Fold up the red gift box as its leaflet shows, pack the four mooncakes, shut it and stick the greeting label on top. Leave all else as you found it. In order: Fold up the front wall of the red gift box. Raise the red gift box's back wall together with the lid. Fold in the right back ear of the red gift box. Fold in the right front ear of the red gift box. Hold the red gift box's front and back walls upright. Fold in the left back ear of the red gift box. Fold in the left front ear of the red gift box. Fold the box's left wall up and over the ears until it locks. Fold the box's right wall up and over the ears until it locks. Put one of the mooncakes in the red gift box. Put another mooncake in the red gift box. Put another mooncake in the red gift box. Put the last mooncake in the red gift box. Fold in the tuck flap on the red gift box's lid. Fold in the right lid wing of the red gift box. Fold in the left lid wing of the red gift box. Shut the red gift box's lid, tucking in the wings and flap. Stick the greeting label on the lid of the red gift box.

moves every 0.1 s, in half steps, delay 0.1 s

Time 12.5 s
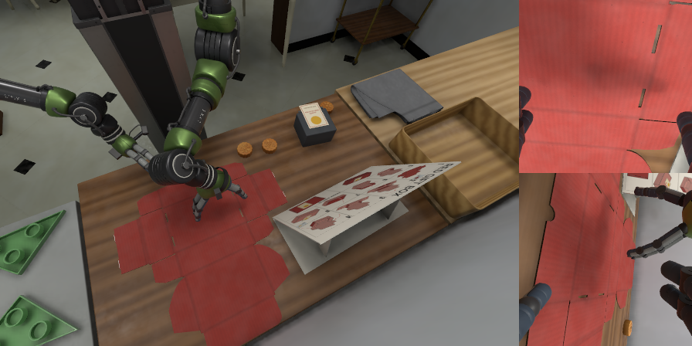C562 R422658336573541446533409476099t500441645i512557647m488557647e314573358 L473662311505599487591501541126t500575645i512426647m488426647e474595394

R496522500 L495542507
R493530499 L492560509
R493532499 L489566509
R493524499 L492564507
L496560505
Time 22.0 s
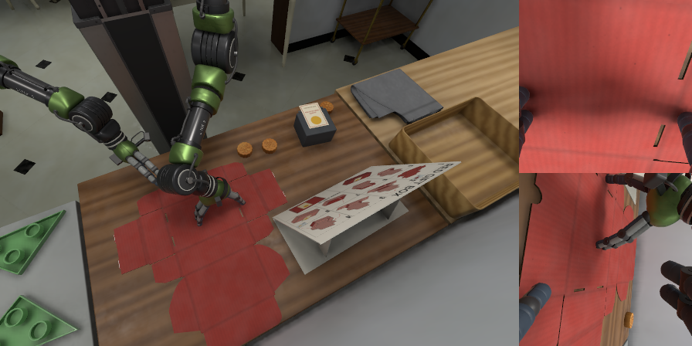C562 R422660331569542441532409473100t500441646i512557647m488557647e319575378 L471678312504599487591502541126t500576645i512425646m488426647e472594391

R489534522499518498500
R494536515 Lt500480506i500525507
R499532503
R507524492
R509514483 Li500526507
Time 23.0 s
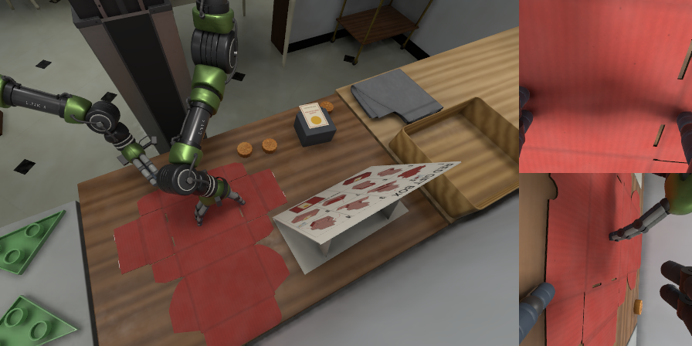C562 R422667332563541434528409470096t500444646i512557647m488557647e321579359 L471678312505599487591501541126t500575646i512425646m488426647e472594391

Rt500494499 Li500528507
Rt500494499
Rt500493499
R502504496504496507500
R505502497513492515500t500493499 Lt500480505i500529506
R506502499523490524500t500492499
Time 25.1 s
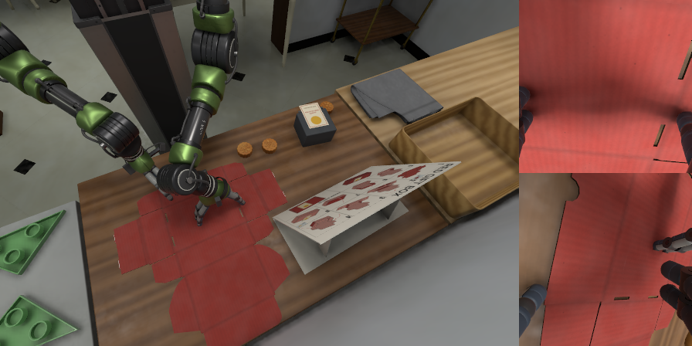C562 R427670327542582461560443445104t500437644i512557647m488557647e344588381 L471678312504599487591501541126t500575646i512425646m488426647e472594390

R503474489t500500501
R505468488496500498500t500505501
R505464488494500494500t500506501
R506460485491500489500t500505500 Li500532507
R505468488492500491500t500503500
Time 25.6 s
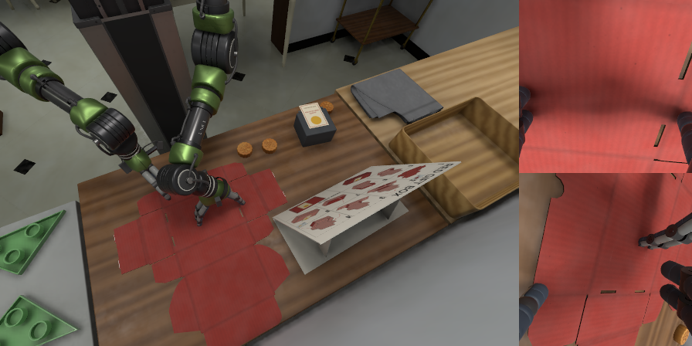C562 R427664325545580459559440446101t500439646i512557647m488557647e343588382 L471678312504599487591502541126t500576645i512425646m488426647e472595391

R504480491 Lt500478506
R502492496496500498500
R502498496
Li500533507
hold
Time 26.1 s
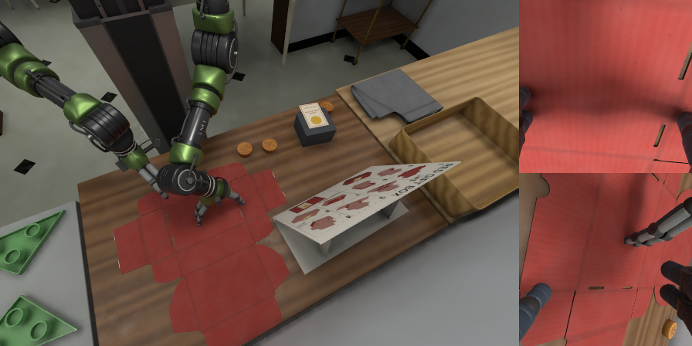C562 R428660324547577457557436449099t500441646i512557647m488557647e341587384 L471678312504599487591502541126t500575645i512425646m488426647e472594391

hold
R509508516497500495500
R520516539491500489500
R523528556489500488500
R518534556489498488500 Lt500478507i500534507
R510540542
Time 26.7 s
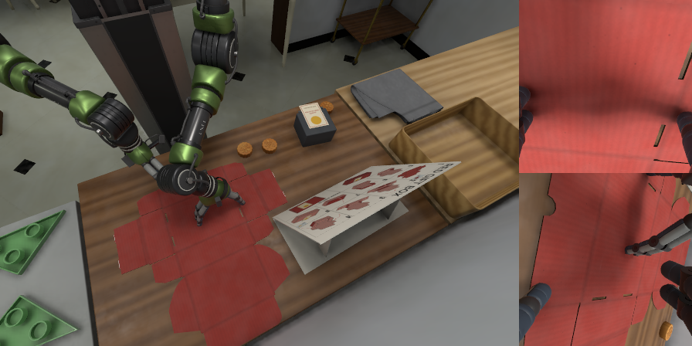C562 R430663330551572453554431452099t500441646i512557647m488557647e336586379 L471678312504599487591502541126t500575645i512425646m488426647e472594391

R505540525497498495500
R504534507
R507524492
R509514483
R510512481
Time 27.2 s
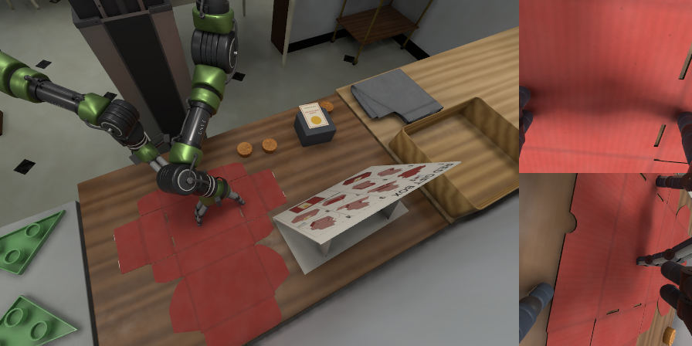C562 R431669334553570452552428454097t500444646i512557647m488557647e334585373 L471678312504599487591502541126t500576645i512426647m488426647e472594391

R509510479
R509508479t500495500
R508508482
Rt500493499
R505508488t500493499 Li500534506
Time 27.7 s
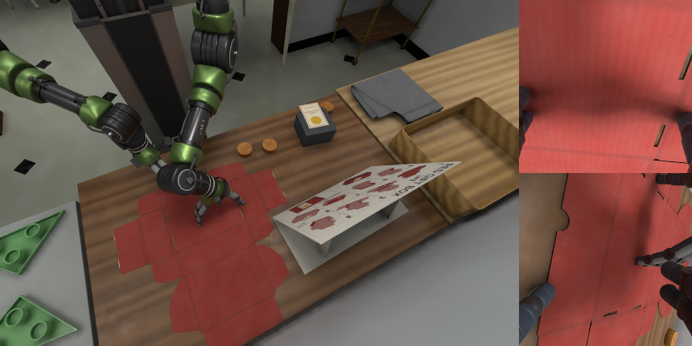C562 R432669331553571453552429453096t500444646i512557647m488557647e336586375 L471678312504599486591502541126t500575645i512426647m488426647e472594390

hold
R503510489496500498500t500493499 Lt500477506
hold
Li500534507
Li500535507
R502506492t500493500 Lt500477507
R501500490
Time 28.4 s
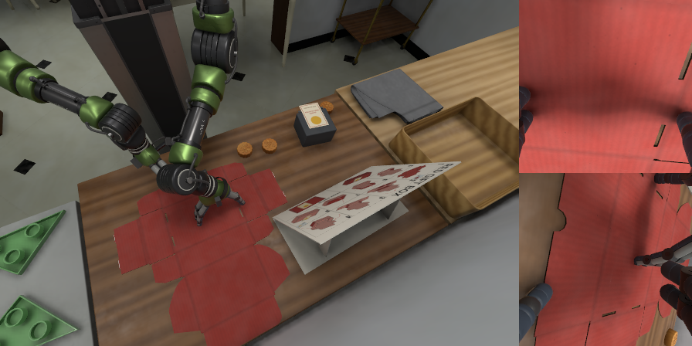C562 R433668331553571453552429452098t500442645i512557647m488557647e337587376 L471678312504599486591502541126t500575645i512426646m488426647e472594390

R501496490
R501492490
R502492492t500496499
Rt500498499
hold
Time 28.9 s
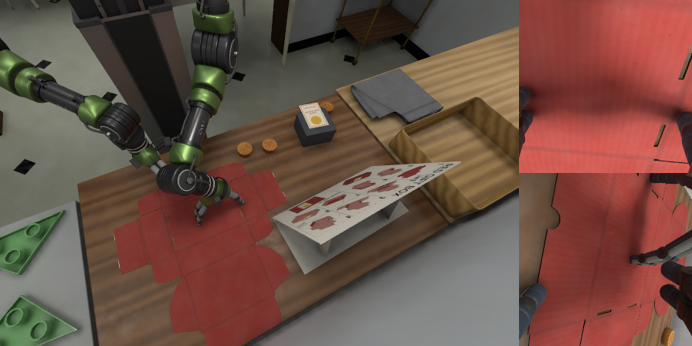C562 R433667330553570452552428453104t500436645i512557647m488557647e337586376 L471678312504599487591502541126t500575645i512426646m488426647e472595391

Rt500503500
Rt500504501
Rt500505501 Li500536508
R502500496t500506501
R502492496499500498500t500506501
R502480495495500496500t500507501
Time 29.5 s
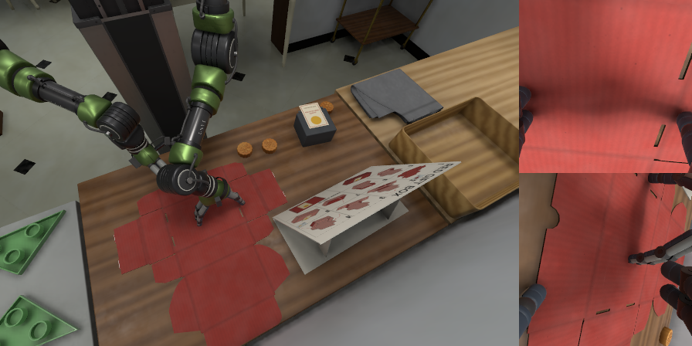C562 R433667330553570452552428453104t500437645i512557647m488557647e336586376 L471678312504599487591502541126t500575645i512426647m488426647e472595391

R503476494494500494500t500507501
Rt500508501
hold
Rt500499500 Li500535507
Lt500478507
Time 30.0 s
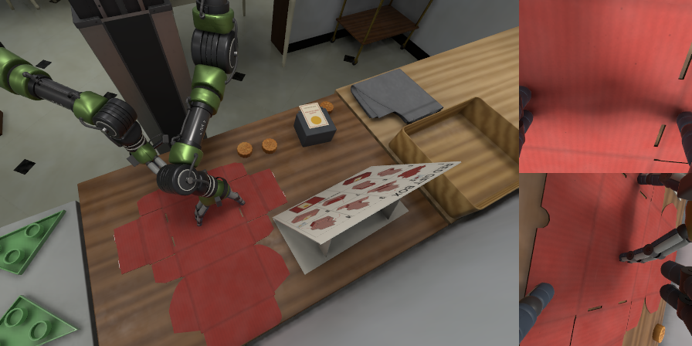C562 R433663330555567450550426455096t500444646i512557647m488557647e335585376 L471678312504599487591502541126t500575645i512426647m488426647e473594391

hold
Li500535506
R494502510494496494500
R484502525487490485500
R475508537479488475500
R473512541474488471500
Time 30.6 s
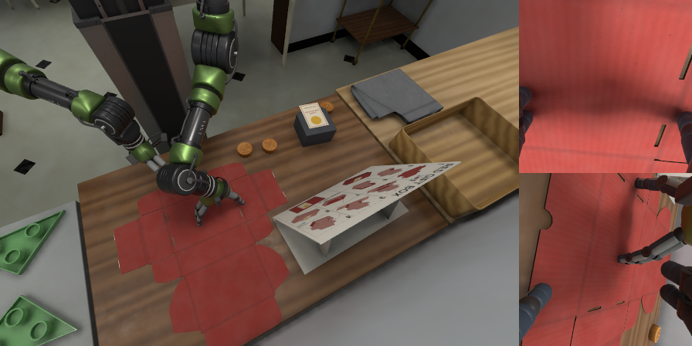C562 R432663332559562449548422460099t500442646i512557647m488557647e332584375 L471678312504599487591502541126t500575646i512426647m488426647e472594391

R476518534476492470500
R483524523481494474500
R493524508486496480500
R502518495
R508512486497500495500 Lt500477506
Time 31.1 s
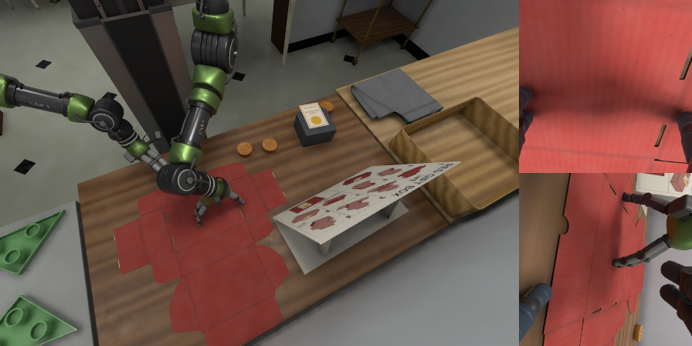C562 R428666337571543444534410474098t500443646i512557647m488557647e323580359 L471678312504599487591502541126t500575646i512427647m488426647e473595391

R509506483t500497500
R508506482
R508504482t500495499
R507504484t500494499 Li500534507
Rt500493499
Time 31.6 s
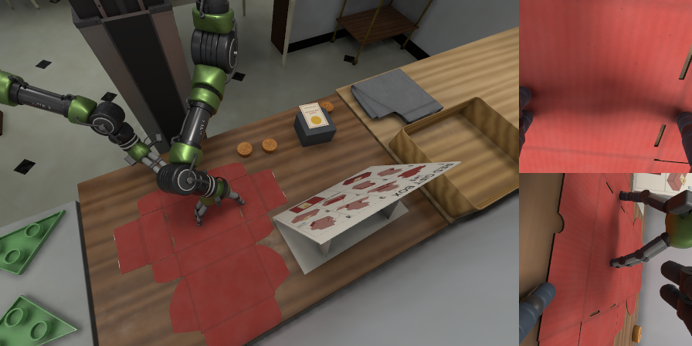C562 R429667335571542444533409474096t500445646i512557647m488557647e323580364 L471678312504599486591502541126t500575645i512426647m488426647e472594391

Rt500493499
hold
Rt500493499
Rt500492499
Lt500478507
R501504493494500497500
R497500495489500488500t500491499
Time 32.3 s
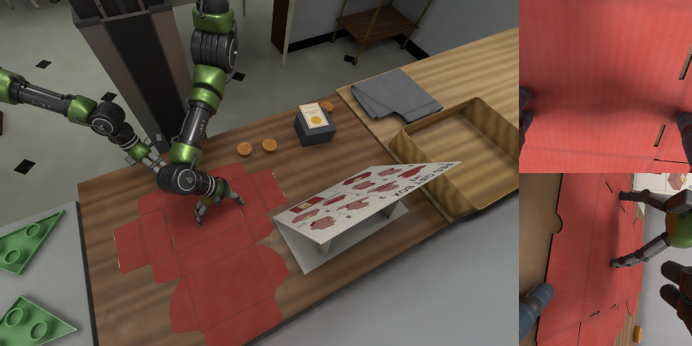C562 R429667335571543444533410473097t500443646i512557647m488557647e324580366 L471678312504599486591502541126t500575645i512426647m488426647e472594390

R493498499484500484500
R491494500482500480500
R489492501481500479500t500493499
R489490501481500479500
R491488500482500480500 Lt500479506
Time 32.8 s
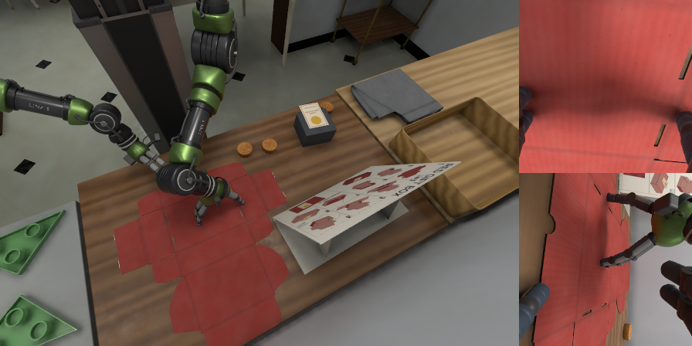C562 R428665336575531441524405481102t500439645i512557647m488557647e323580353 L471678312504599487591502541126t500575646i512426647m488426647e472595391

R495484498486500483500t500498499
R498484497
Rt500503501
Rt500506501
Rt500508502
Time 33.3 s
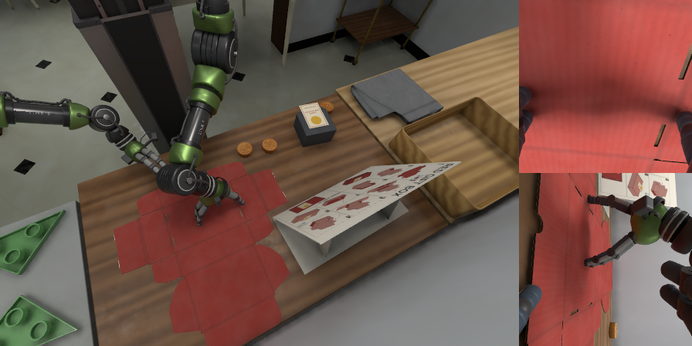C562 R427662336578518440514402488108t500433644i512557647m488557647e328579337 L471678312504599487591502541126t500575646i512426647m488426647e472595391

R502500496t500509502
Rt500509502
Rt500510502
Rt500510502
Rt500510501
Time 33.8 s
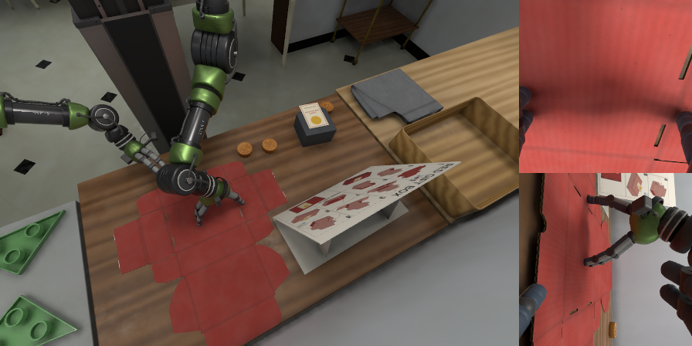C562 R426662336578518440514402488103t500437645i512557647m488557647e328579336 L471678312504599487591502541126t500575646i512426647m488426647e472594391

Lt500480506
Rt500509501
hold
R504498495497500499500
R505494493498502497500
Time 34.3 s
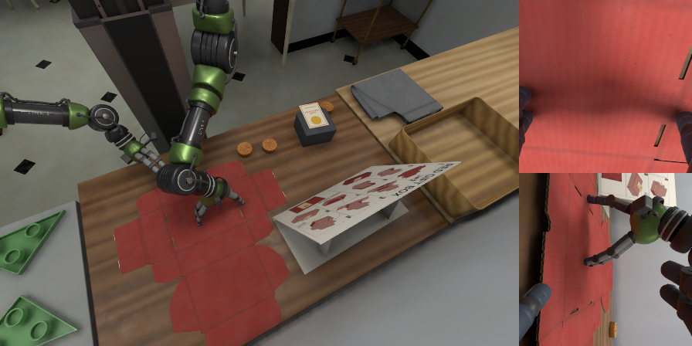C562 R426662336578519440514402488099t500441645i512557647m488557647e328579336 L471678312504599487591502541126t500575646i512426647m488426647e472594391

R504486491500502496500
R504478486501504493500 Lt500480505
R505472481504506491500
R506470474507508489500
R506468469509510488500t500508502 Lt500480506
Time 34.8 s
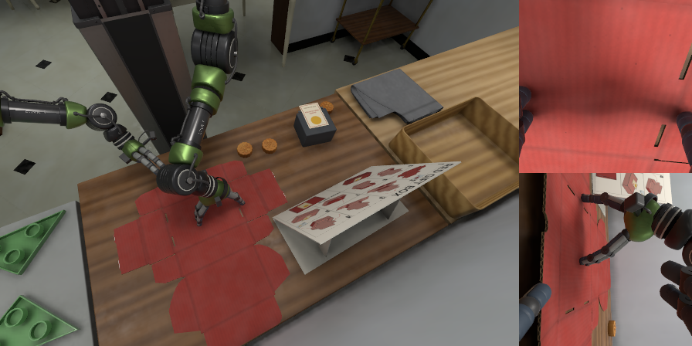C562 R426660335577517439511402486099t500441645i512557647m488557647e326578337 L471678312504599487591502541126t500575645i512426647m488426647e473594391

R508468466511510487500
R511468462511510487500t500507502
R512472464509508488500
R511478471503506489500t500504501 Li500533507
Rt500503500 Lt500480507
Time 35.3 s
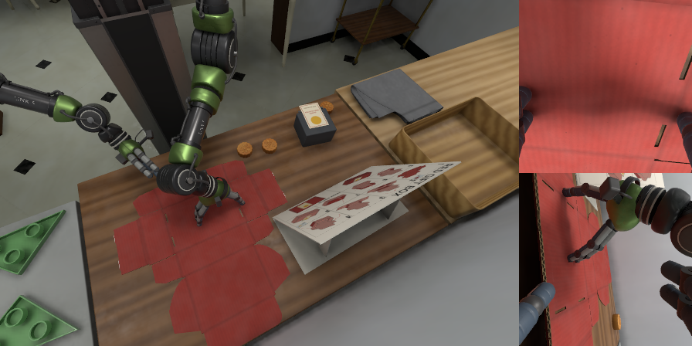C562 R426654330575518436503403477096t500445646i512557647m488557647e317575362 L471678312504599486591502541126t500575645i512426647m488426647e472594391

Rt500502500
hold
Rt500501500
hold
R508498486502504496500
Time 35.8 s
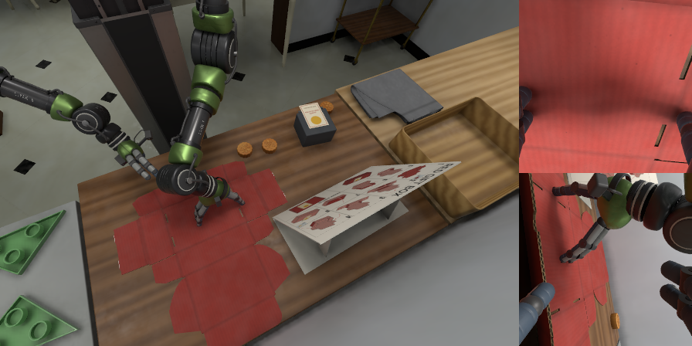C562 R426653329574516435500403476096t500444646i512557647m488557647e317575369 L471678312504599486591502541126t500575646i512427647m488426647e472594391

R509492472509508492500t500500501
R513488458512512489500t500499500 Li500532507
R519484448507512489500
R524486441t500497500
R530494435t500496500
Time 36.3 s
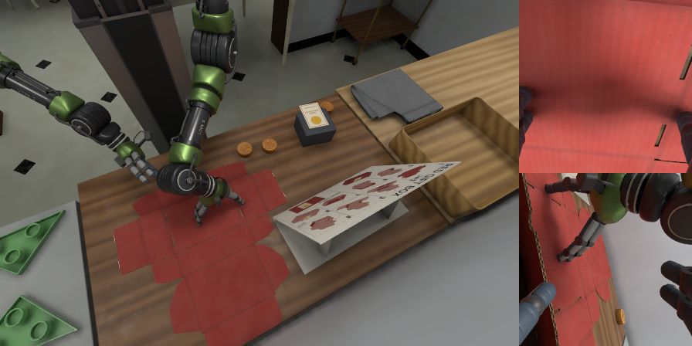C562 R427652326572518433496405470095t500446646i512557647m488557647e321576384 L471678312504599486591502541126t500575646i512427647m488426647e472594390

R531504429t500494499
R531518429496500498500t500494499
R531526432t500496499 Li500532507
R527536439 Lt500481506
R523540450
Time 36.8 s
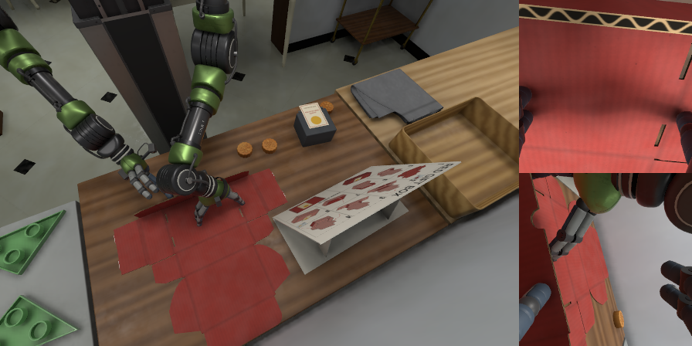C562 R432653315571517432494405470100t500441645i512557647m488557647e338581397 L471678312504599486591502541126t500575646i512426647m488426647e472594390

R515532466499500498500
R509520479 Lt500481505i500531506
hold
Rt500494500
hold
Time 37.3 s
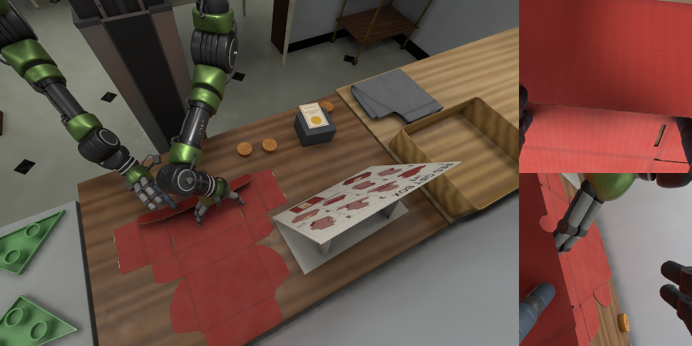C562 R434658310572516432493405470096t500445646i512557647m488557647e346585395 L471678312504599486591502541126t500575645i512426647m488426647e472594390

Rt500492499 Lt500481506i500531507
hold
Rt500491499
Rt500490499
Rt500490498
Rt500489498
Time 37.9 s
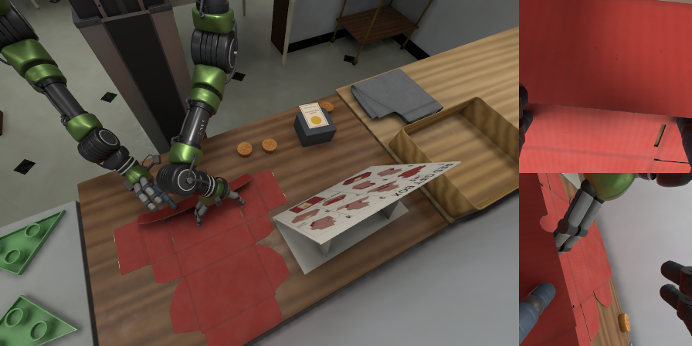C562 R434658310572516432493405470096t500444646i512557647m488557647e346585396 L471678312504599486591502541126t500575645i512426647m488426647e472594390

hold
Rt500489498 Lt500482506
Rt500488498
Rt500488497
Rt500487497
hold
Rt500487497
hold
Rt500486497 Li500530506
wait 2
Rt500486497
hold
Rt500485497 Li500529507
hold
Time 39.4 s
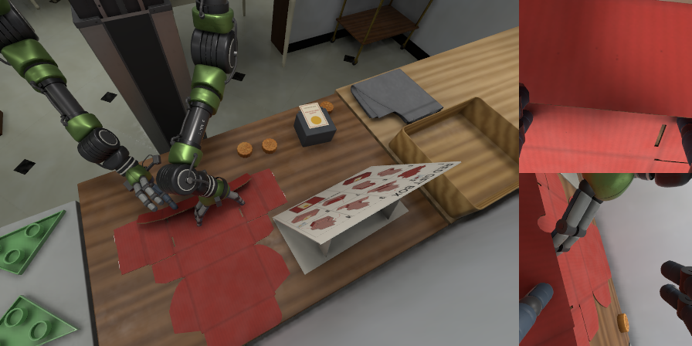C562 R434657309572516432493405470098t500443646i512557647m488557647e346585396 L471678312504599486591502541126t500575645i512427647m488426647e472594390

hold
Rt500485496
Lt500482506
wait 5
Li500529506
Lt500483506
Rt500484497 Li500528506
R503506494
R498498505t500484496
R491488521
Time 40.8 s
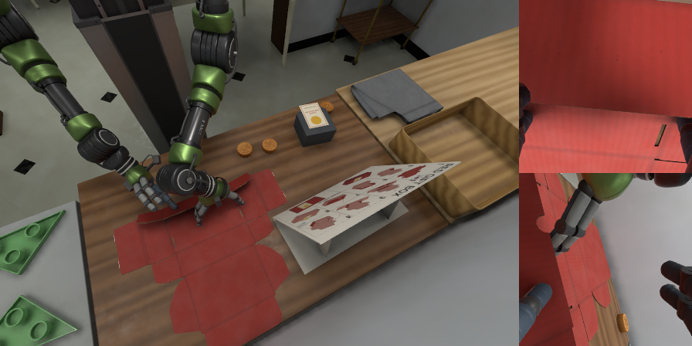C562 R434657309572516432493405470099t500442646i512557647m488557647e346585396 L471678312504599486591502541126t500575646i512427647m488426647e472594390

R485482531t500486496
R483478535497500499500t500492498
R485482534t500499500
R487486530t500503501
R488492527t500507502 Lt500483505i500527506
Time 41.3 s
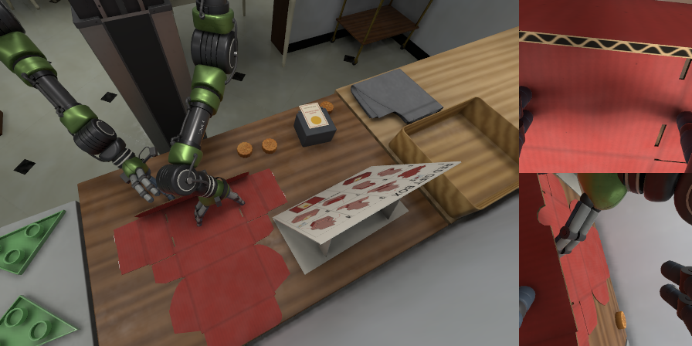C562 R431654315572516432493405470114t500427642i512557647m488557647e339581397 L471678312504599486591502541126t500575646i512427647m488426647e472595390

R488496527t500509502
R487500530t500509502
R489500529t500508502
R492500523t500505501
hold
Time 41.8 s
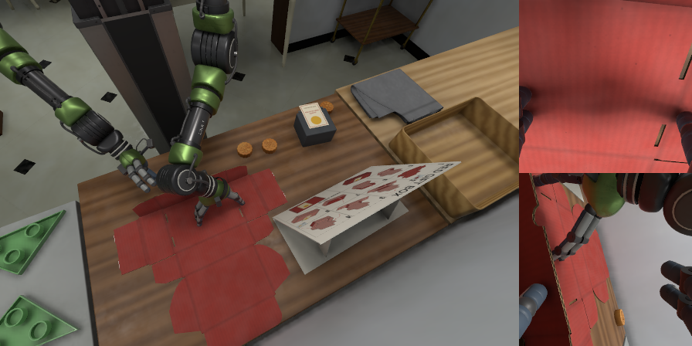C562 R428653321572515432493405471102t500438645i512557647m488557647e329578392 L471678312504599486591502541126t500575646i512426647m488426647e472594390

hold
hold
hold
Li500526507
R501500497499500503500 L504526507
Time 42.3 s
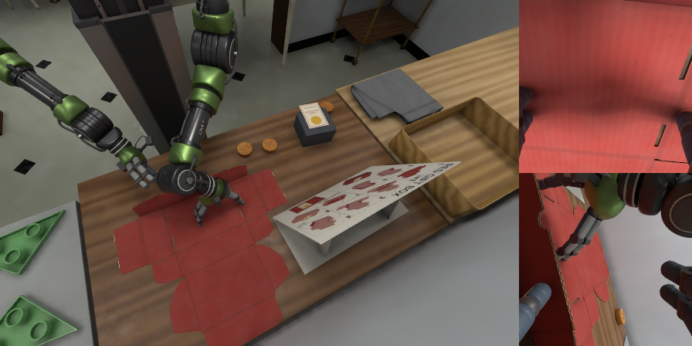C562 R428653323572515432492405471100t500441645i512557647m488557647e326577389 L471678312504599487591502541126t500575646i512426647m488426647e472594390

R499490494499494514500 L504508507
R499474494499486526500 L502486508
R498462492497480536500 L501470513494502497500t500484505i500526506
R498454497498474540500 L496462521487500494500t500489503
R501454493497474543500 L488462532476500490500t500503499i500508501
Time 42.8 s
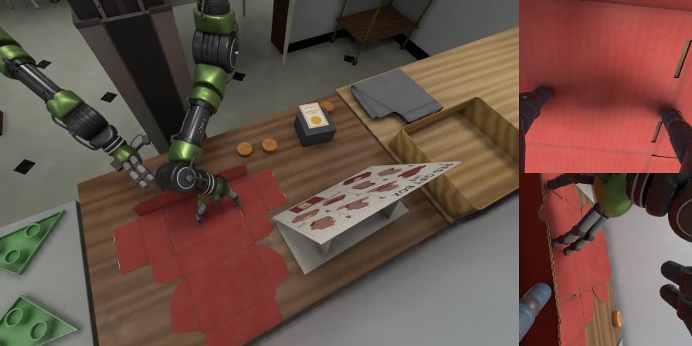C562 R427650322574524437507404472100t500441645i512557647m488557647e328576396 L471676313505599486591502541107t500561650i512446652m488426647e473595392

R500456484497476543500 L483466539471498489500t500513496i500484496
R508468457497484539500 L485478534474498491500t500514495i500477494
R517480424495490532500 L491488521t500510497i500480495
R528490392495496528500
R534498373496500525500 Li500495498
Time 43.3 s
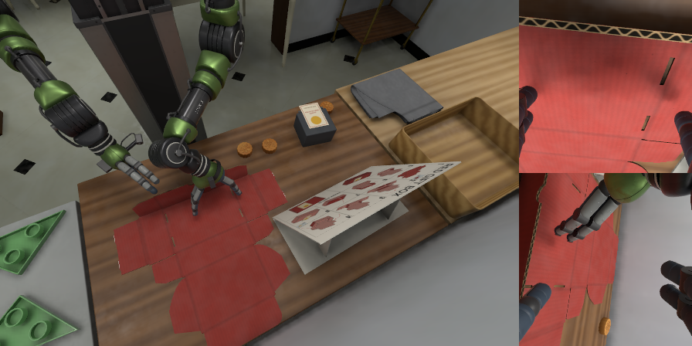C562 R428643315573542446535409477100t500441645i512557647m488557647e337578402 L468670318510595471591502541126t500574646i512429648m488426647e476596405

R538502364495502524500 Li500498499
R538504361495502524500
R537506362496500521500
R535508363496498518500
R529516364497492511500
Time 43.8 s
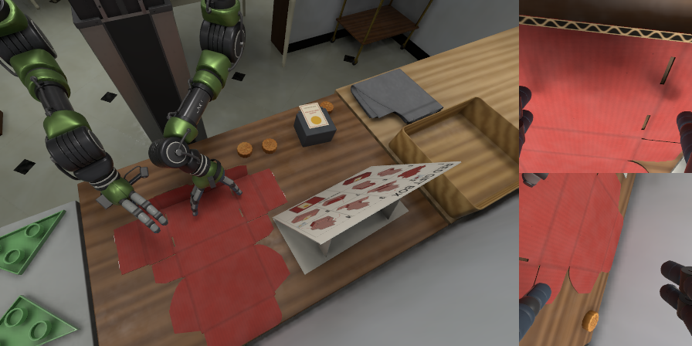C562 R436644289566551444549415480100t500441645i512557647m488557647e356590388 L468670318510595471591503541126t500575646i512426647m488426647e476596405

R522524364500486504500 L501502502
R514534363504476495500 L501514502
R508540364506470487500 L501528502
R501546364510466481500 L498540501
R498550366511464478500 L498544501
